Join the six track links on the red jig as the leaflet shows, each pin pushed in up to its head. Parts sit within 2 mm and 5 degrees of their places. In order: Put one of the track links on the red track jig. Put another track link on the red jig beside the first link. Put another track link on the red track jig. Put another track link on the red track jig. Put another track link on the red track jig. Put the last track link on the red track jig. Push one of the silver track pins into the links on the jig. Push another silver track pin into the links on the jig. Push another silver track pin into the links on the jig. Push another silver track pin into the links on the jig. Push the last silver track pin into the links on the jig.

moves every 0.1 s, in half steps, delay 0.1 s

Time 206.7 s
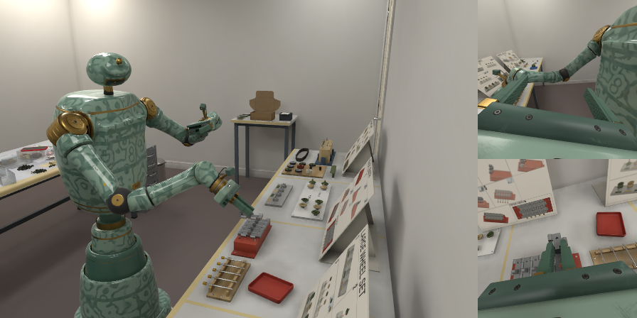C517 R507631528576559474467500405013e398617525 L447579608459506409412525541110e432606712

hold
hold
hold
hold
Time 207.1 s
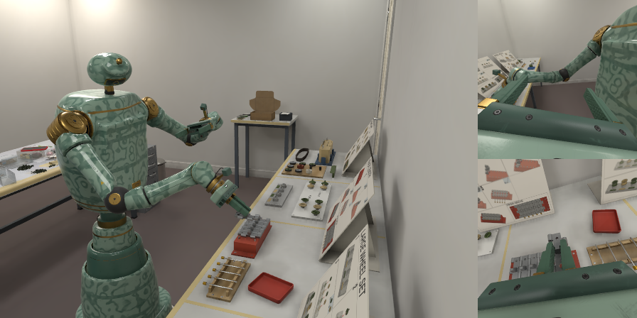C517 R505632528576559472465500406013e395617528 L447579608458507410413525543110e435606714

hold
hold
hold
R496508497
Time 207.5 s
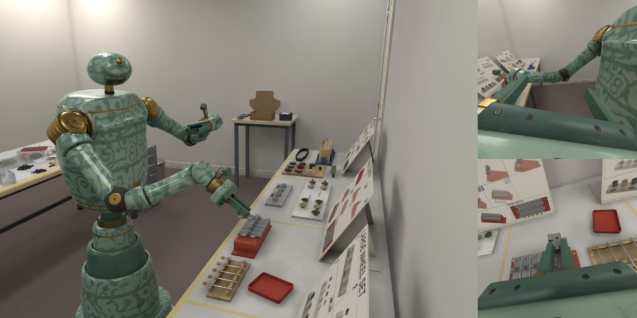C517 R505632528576559472465500406013e395617528 L447579609458506410413525543110e435606714

R493522494
R492542490498500500500
R492552490
R493554492
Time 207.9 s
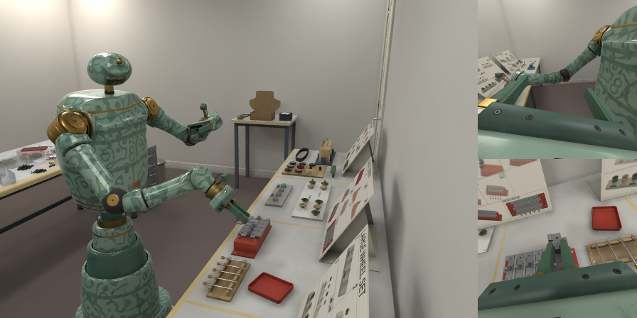C517 R504638526576559472466499406013e393618527 L447579609458506410413525543110e435606714

R495546497
R496532499
R498518500
hold
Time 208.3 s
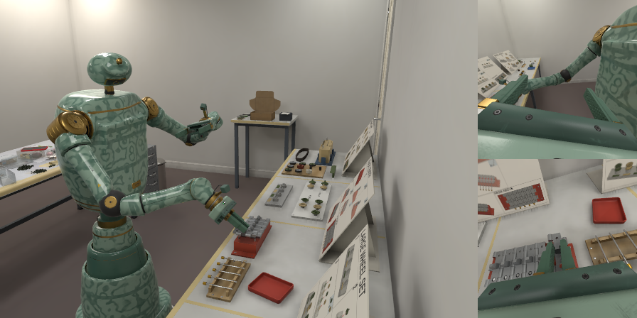C517 R503647526576559472466499406013e391620527 L447579609458506410413525543110e435606714

hold
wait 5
R500500502
R501504504
R505506507
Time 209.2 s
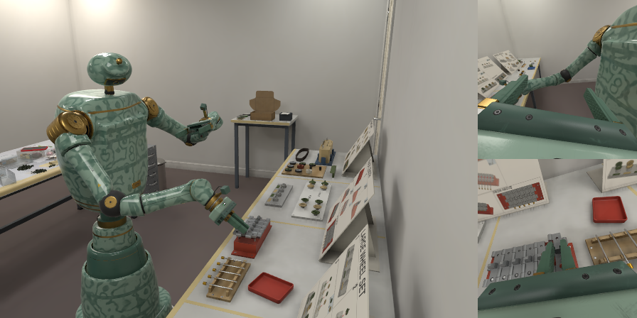C517 R504647526576559472466499406013e391620527 L447579609458506410413525543110e435606714

R504506509
R504506509
R502506509
R504504509
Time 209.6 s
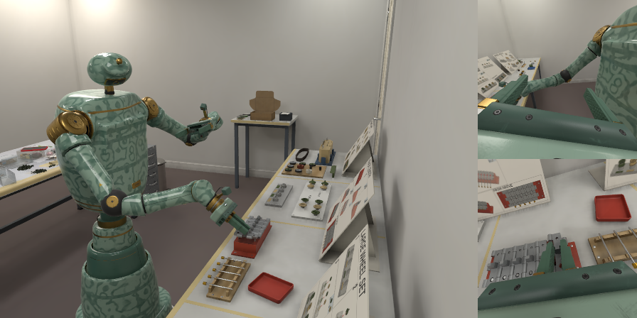C517 R505649527576559472466499406013e392620528 L447579609458506410413525543110e435606714

R504504509
R501506504
R500510500
R498510500
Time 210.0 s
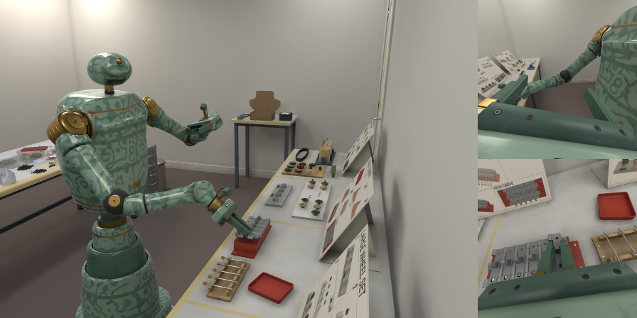C517 R505650529576559472466499406013e393620530 L447579609458506410413525543110e435606714

R500510500
R498510500
R500498500
R500494500
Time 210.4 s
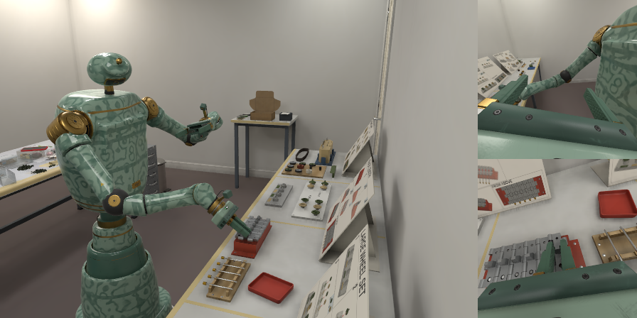C517 R505653529576559472466499406013e392620530 L446579609458506410413525543110e435606714

hold
hold
hold
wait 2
R498496500
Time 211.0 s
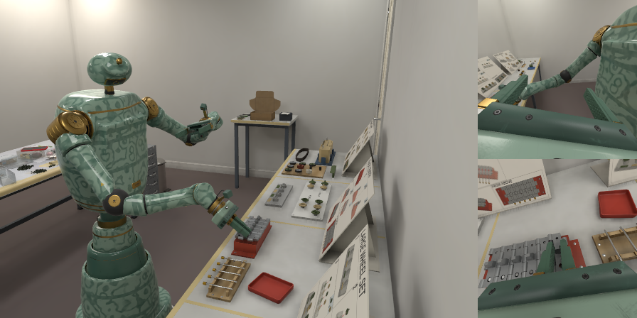C517 R505652529576559472466499406013e393620530 L447579609458506410413525543110e435606714

R498492502500500498500
R498496502
R498504500
R498510500
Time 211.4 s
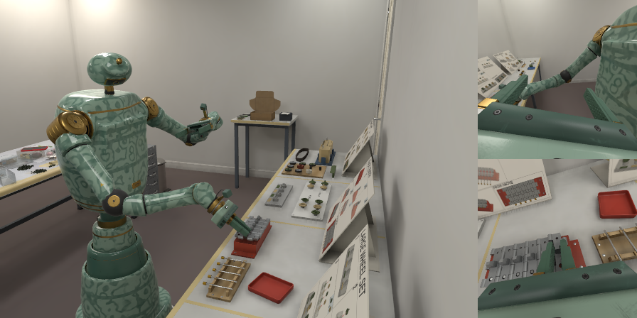C517 R505652529576558472466500406013e392621530 L447579609458506410413525543110e435606714

R498510500
R500510500
hold
R498498500
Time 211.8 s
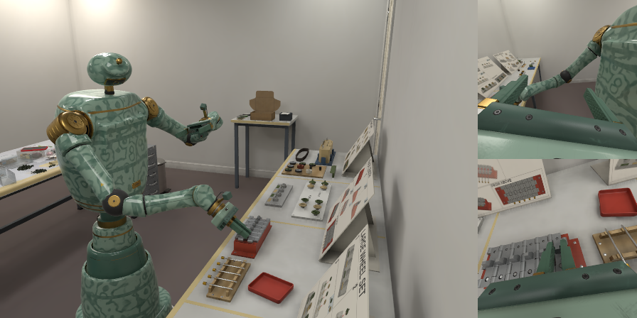C517 R505653529576558472466500406013e392621530 L446579609458506410413525543110e435606714

hold
hold
hold
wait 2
R500500500500500500510
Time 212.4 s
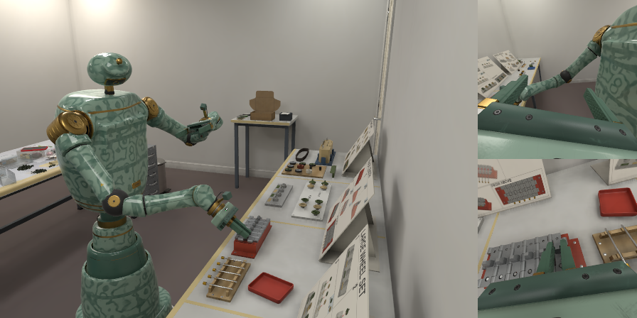C517 R505653529576558472466500406013e392621530 L447579609458506410413525543110e435606714

R500500500500500500508
hold
hold
R498498502
R498494502
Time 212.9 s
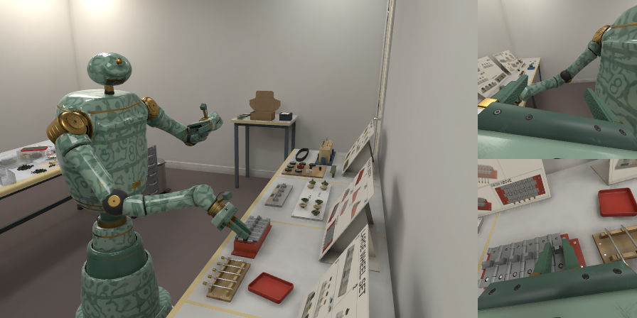C517 R505653529576558472466500406021e392621530 L446579609458506410413525543110e435606714

R498486500
R498472498
R495458495
R479456481500500498500
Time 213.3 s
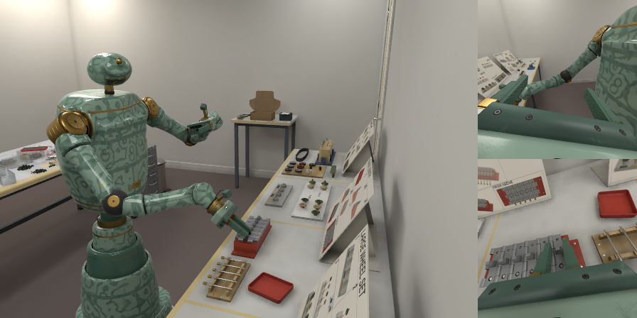C517 R505651529576558472466500406021e392620529 L447579609458506410413525543110e435606714

R460464465499500496515
R440486444497500495500
R425508429497500493500
R424532427497500493500
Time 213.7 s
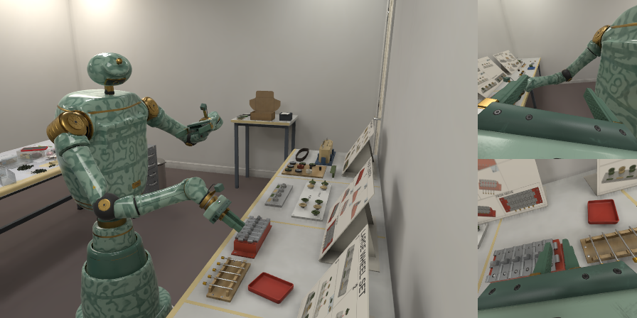C517 R498644522577557472466500406021e385622522 L447579609458506410413525543110e435606714

R432546435497500495500
R451546453e441508477
R471538473498498498500
R486524487
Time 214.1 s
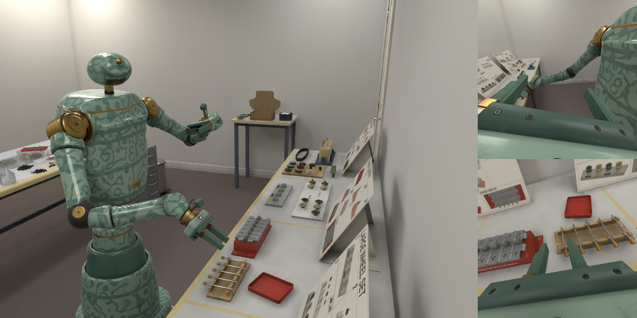C517 R484652509579554471466500406036e369624513 L446579609458506410413525543110e435606714

hold
R498500500
hold
hold
R500504500500502500483
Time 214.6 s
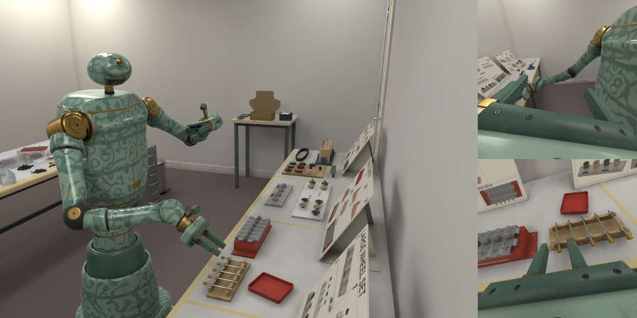C517 R483656507580553472467500406036e367624512 L446579609458506410413525543110e435606714

R500512500
R500522502
R498528502502500500500
R498530500
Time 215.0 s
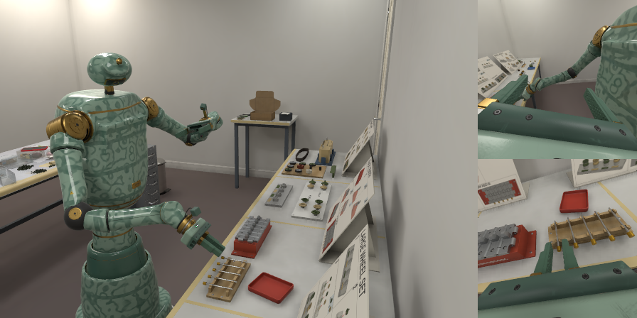C517 R483658507580553471466500406019e367625513 L447579609458506410413525543110e435606714

R498526500
R498518500500500502500
R498512502
hold
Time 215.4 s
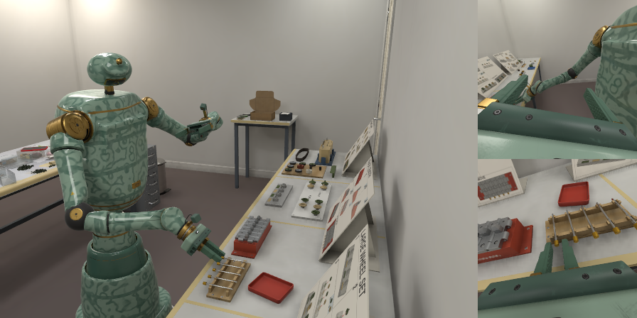C517 R482663507579554471466500406019e367626515 L447579609458506410413525543110e435606714

hold
hold
R500500500500500500481
hold
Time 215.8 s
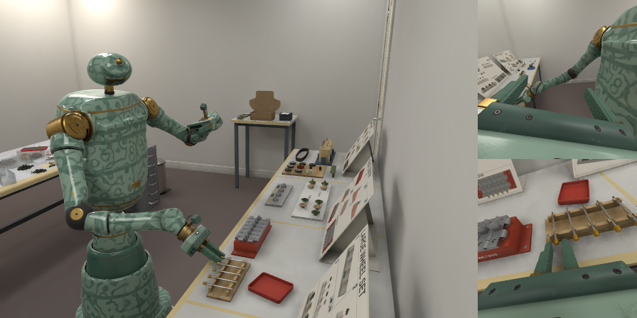C517 R482664507579554471466500406019e367626515 L446579609458506410413525543110e435606714

R500498500
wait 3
R500494500
R500486502
R499470504
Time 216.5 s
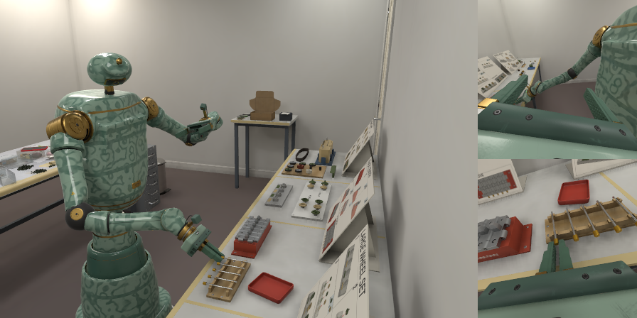C517 R482664507579554471466500406008e367626515 L447579609458506410413525543110e435606714

R499456512
R500444531
R499438553
R500444578e513518537
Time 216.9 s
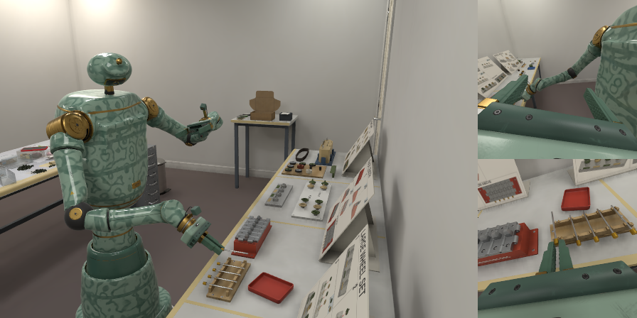C517 R482656510579554471466500406008e367625514 L446579609458506410413525543110e435606714

R502454598e519526557
R501468611e522528568
R502480617e522526572
R502490617e522524578
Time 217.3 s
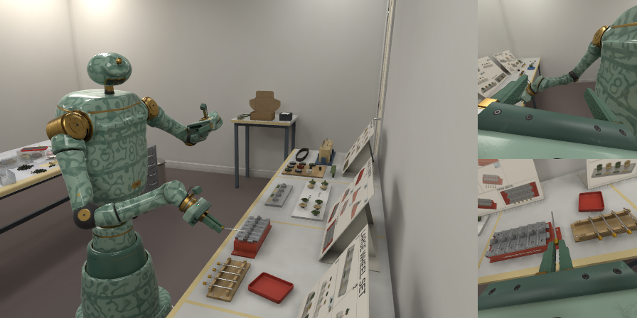C517 R482646529579554471466500406008e370630524 L446579609458506410413525543110e435606714

R501498619e520520582
R500508618
R500516615498500500500
R500526604
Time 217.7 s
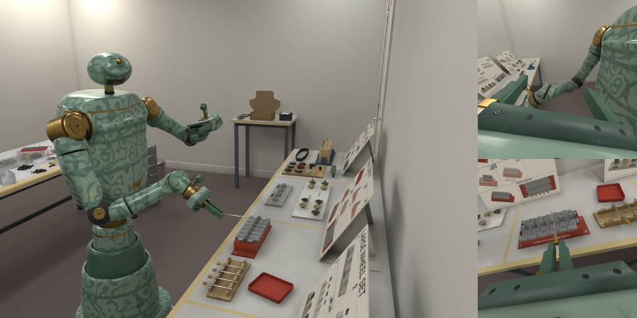C517 R482645554579553471465500406008e374634540 L446579609458506410413525543110e435606714

R500532588
R499532561
R499524535
R499514514
